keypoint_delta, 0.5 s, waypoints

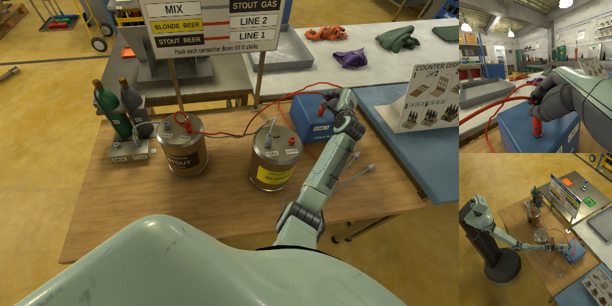R 405 574 690, -22 64 74, 73 -39 56, 2, tips 19 44 150, 31 65 151, 8 66 150, -13 48 80. Base. Head 49 54. Camera 798, 0 81 59, 100 0 0

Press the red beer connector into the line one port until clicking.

R500501500504497503497501498t501516494i498489497m500490496r500500498 B500500500
